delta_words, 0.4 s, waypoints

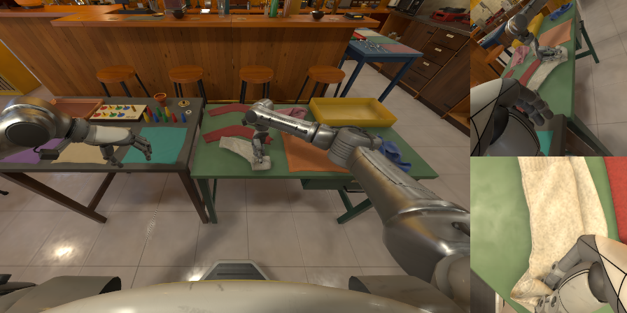R 117 580 462, 14 58 -80, -10 81 57, 2, tips 16 39 136, 26 56 136, 6 57 136, -11 51 130. L -341 414 328, 0 100 0, -87 0 -50, 69, tips 12 -8 134, 25 -94 135, 7 -93 135, -11 -94 131. Base. Head 0 50. Camera 1414, 0 77 64, 100 0 0

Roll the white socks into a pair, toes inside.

R right 1 up 2 tipaway 6 tipleft 1 close 2t501505498i499502500m500500498r500508501 L right 0 open 1t500500500i500500500m500500500r500500500 B500500500
